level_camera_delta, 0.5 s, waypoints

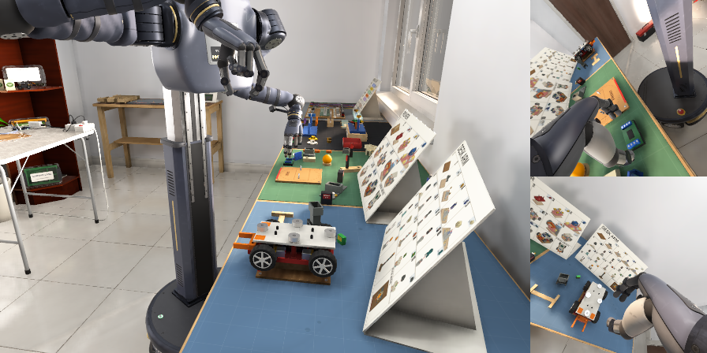R -47 74 744, 0 100 0, 96 -1 -27, 37, tips 15 21 124, 24 73 125, 6 73 125, -10 40 66, -22 39 60. L 102 410 1492, 0 100 0, 17 0 98, 68, tips 15 -5 125, 23 -88 125, 7 -88 125, -10 -40 66, -21 -39 59. Base. Camera 1216, 0 33 94, 100 0 0

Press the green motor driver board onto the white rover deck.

R500500500500500500501t500501500i500501500m500500500r500500500l500500500 L500528500500501500501t500500500i500500500m500500500r500500500l500500500 B500500500
